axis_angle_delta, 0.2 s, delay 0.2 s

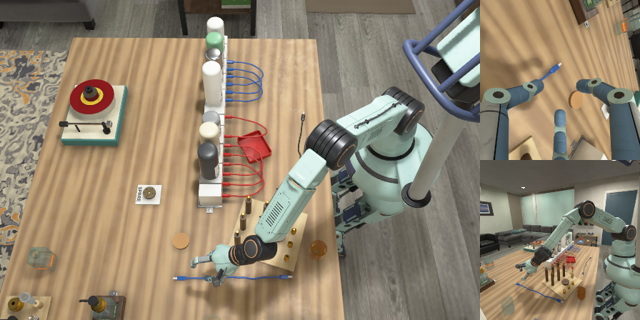R 584 419 119, 68 1 -73, 38 -86 35, 52, tips 0 -34 147, 30 17 147, -29 17 147. Base. Camera 462 810 1469, 1 -50 -87, -100 0 0

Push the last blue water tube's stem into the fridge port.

position: 2.7 1.3 -5.8; rotation: 0.17 0.57 0.80 0.3; thumb: 0.0 -0.1 0.0; index: 0.0 0.0 0.0; middle: -0.1 0.1 0.0
base: 0.0 0.0 0.0
